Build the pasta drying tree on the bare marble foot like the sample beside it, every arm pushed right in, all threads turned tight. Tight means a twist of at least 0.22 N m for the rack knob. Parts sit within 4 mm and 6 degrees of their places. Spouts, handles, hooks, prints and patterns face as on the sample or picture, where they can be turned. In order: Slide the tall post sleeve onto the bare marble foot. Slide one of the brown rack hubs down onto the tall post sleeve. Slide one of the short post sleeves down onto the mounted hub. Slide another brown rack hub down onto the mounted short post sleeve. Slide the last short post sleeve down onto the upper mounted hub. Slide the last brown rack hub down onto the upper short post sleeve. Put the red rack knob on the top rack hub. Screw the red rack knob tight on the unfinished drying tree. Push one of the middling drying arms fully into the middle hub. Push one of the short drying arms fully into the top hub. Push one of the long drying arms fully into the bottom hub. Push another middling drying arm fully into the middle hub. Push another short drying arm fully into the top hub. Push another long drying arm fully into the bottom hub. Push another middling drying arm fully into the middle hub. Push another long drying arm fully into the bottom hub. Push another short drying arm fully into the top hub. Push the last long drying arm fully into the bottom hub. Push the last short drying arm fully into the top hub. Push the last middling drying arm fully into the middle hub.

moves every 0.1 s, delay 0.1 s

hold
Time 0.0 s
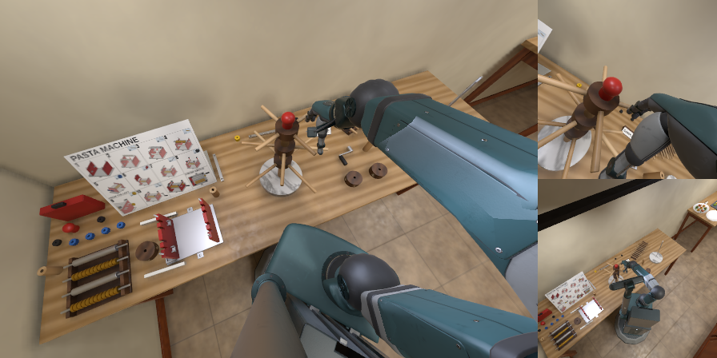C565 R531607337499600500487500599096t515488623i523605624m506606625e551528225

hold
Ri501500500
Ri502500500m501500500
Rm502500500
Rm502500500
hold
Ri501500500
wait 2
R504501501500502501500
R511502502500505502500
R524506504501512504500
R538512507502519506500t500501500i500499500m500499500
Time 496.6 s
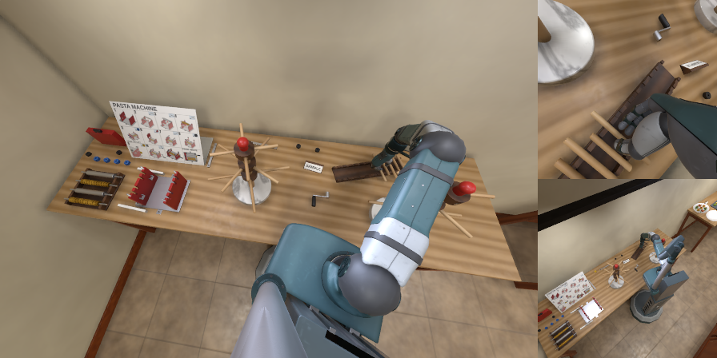C565 R644708364559580509421560488017t515531624i524562626m506563626e596593310

R503517501
R504516501
R504511500
R503506500
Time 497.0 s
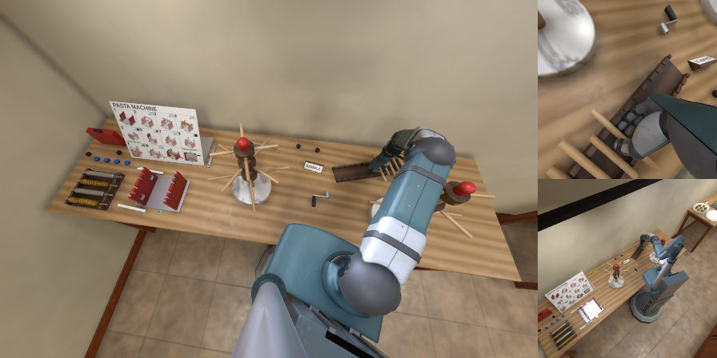C565 R645715365559580509421560488017t515531624i524562626m506563626e597600311

hold
hold
Rt500505500i500494500m500494500
hold
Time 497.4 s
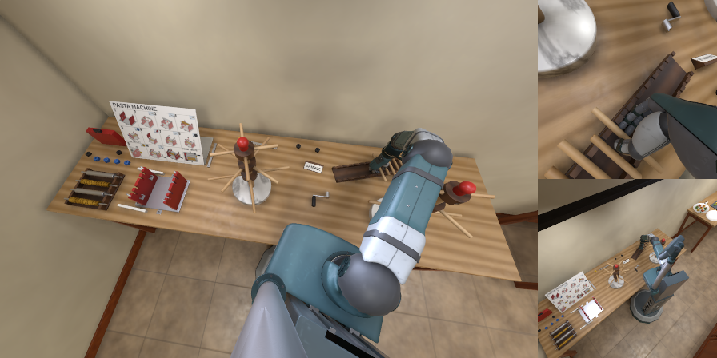C565 R646716365559580509421560488016t515531624i523562626m506562626e598601311

Ri500494499m500494499
Rt501500500i500498499m500498499
Rt501507498i499496498m500496498
Rt502515495i499493498m500494497
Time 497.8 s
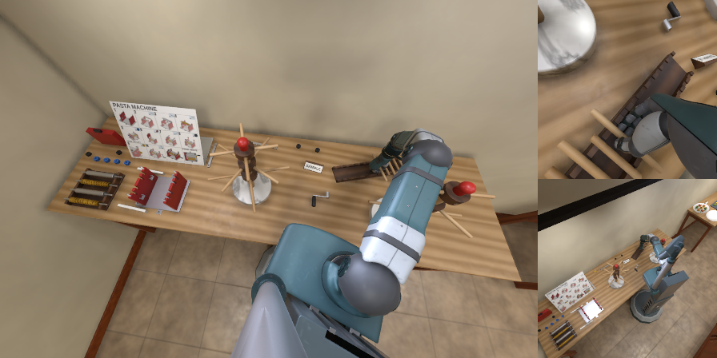C565 R646716365559580509421560488010t515533625i524557625m506558625e598601311

Rt502520493i498491497m499492496
hold
Rt501512496i499493498m499494498
hold
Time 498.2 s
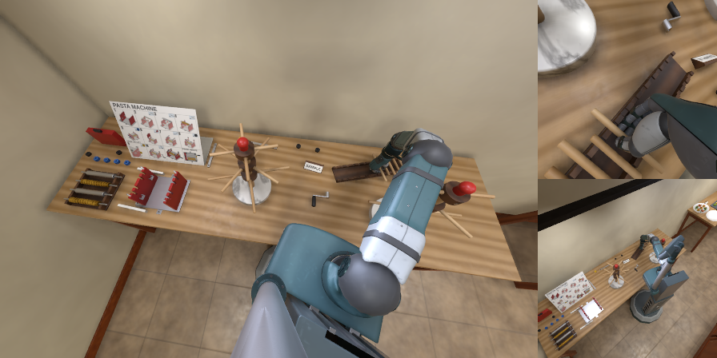C565 R646716365559580509421560488007t515535624i523557626m506557625e597601311

hold
R499493499500499500500m500494497
R496484498500497500500
R488470495499492501500
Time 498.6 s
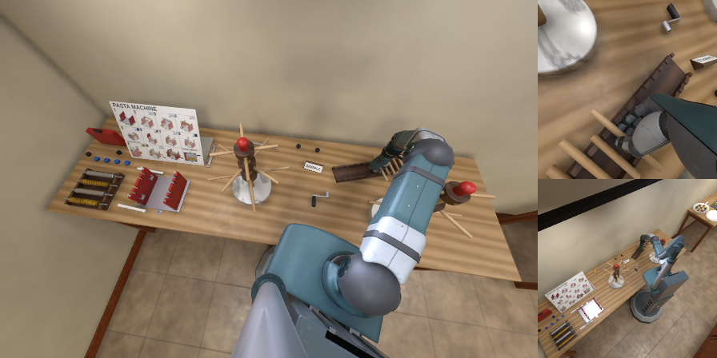C565 R646714364559580510421560487007t515535624i524557626m506557626e597600311

R480459491498488501500
R473455486497485502500t501514495
R468456480497484503500t502515495i498492497m499493497
R467459475497485503500t502517494i498491496m499492496
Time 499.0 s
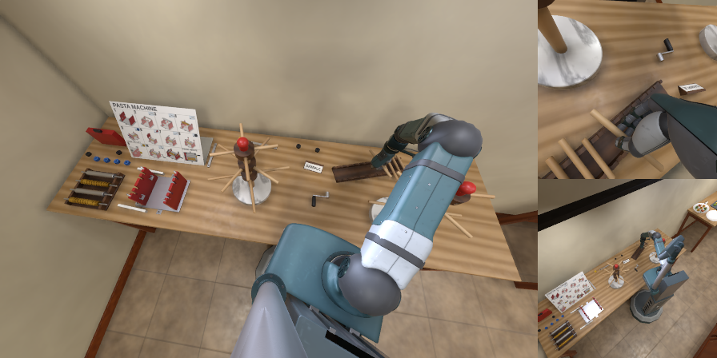C565 R636697360555582519424558470007t515535624i524557626m506557625e593581308

R466461472496486503500t502518494m499491496
R466464468496488503500
R467466464496490503500
R469468461495492503500
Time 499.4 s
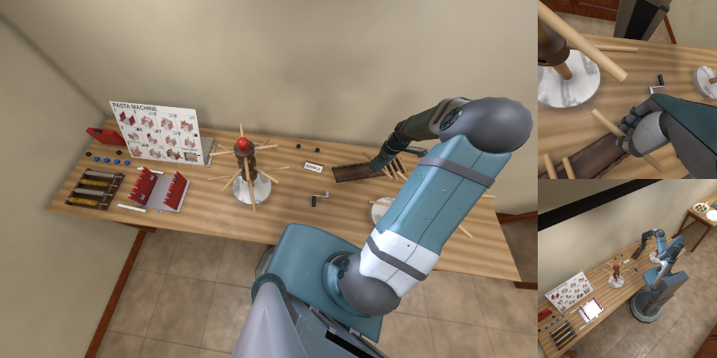C565 R621681348547584525430554453007t515535624i524556625m506557625e584560300

R472470458495495503500
R475471456496498503500
R477472454496500502500
R480473452496504502500
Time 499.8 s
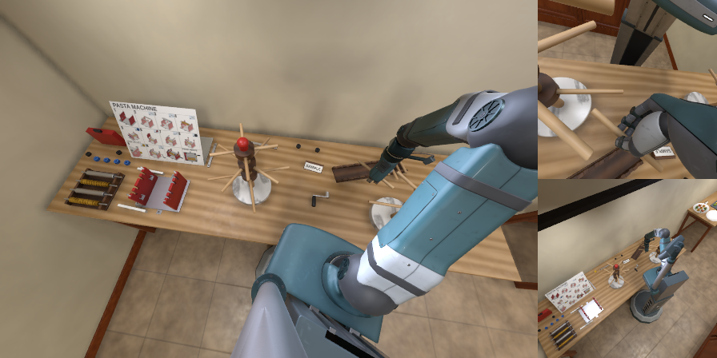C565 R608668329542587524431548446007t515535624i524556625m506557625e575544286

R484474450496507502500
R489475449496511501500
R493475449496515501500
R499476449496520500500
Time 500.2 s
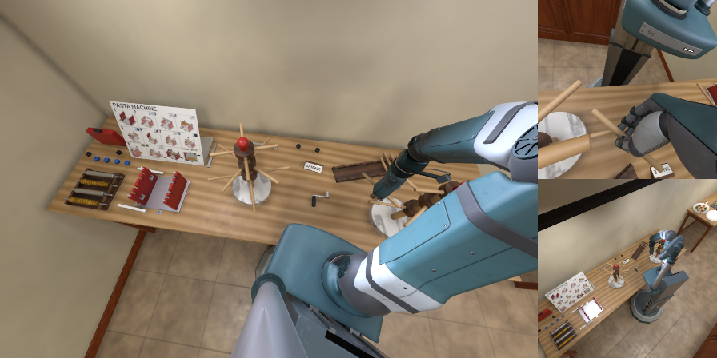C565 R602655304544589513422544455007t515535624i524556625m506557625e565531264

R505478449497524499500
R512480451498528498500
R518482454498531498500
R524487459498531498500
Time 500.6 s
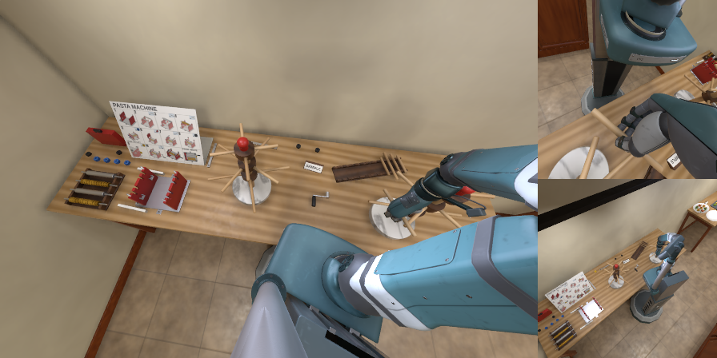C565 R606647284547588495412545483007t515535624i524556625m506557625e559528252

R529494464500530497500
R535503469501528495500
R540513473502523494500
R539527480503513493500
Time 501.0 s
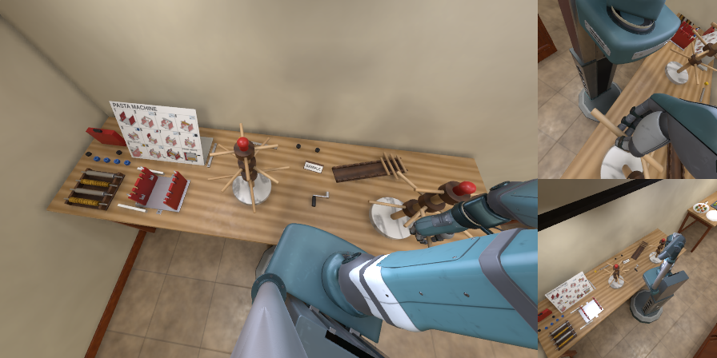C565 R620646266545586476416550520007t515535624i524556625m506557625e561528248

R535540487504504493500
R527549494503496493500
R519553498503491493500
R511550502502489495500
